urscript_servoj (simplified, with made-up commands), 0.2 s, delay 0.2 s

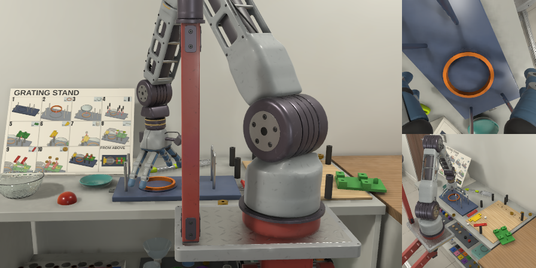R joints -37 31 122 -2 27 -112, 643 273 879, 0 -1 -100, -87 50 -1, 126, tips 18 -100 128, 18 100 130, -18 100 130, -18 -101 130. Torso joints 428. Base. Camera -543 214 1281, 97 -6 -22, -6 -100 0
servoj([-0.6435, 0.5480, 2.1270, -0.0265, 0.4717, -1.9510])
rq_move(0)
set_thumb([0.018, -0.100, 0.128])
set_index([0.018, 0.100, 0.130])
set_middle([-0.018, 0.100, 0.130])
set_ring([-0.018, -0.101, 0.130])
set_torso([0.428])
set_base([0.000, 0.000, 0.0000])

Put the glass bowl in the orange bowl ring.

servoj([-0.6895, 0.4382, 2.0498, -0.0194, 0.6593, -1.9133])
set_thumb([0.018, -0.089, 0.137])
set_index([0.018, 0.088, 0.137])
set_middle([-0.018, 0.089, 0.137])
set_ring([-0.018, -0.089, 0.137])
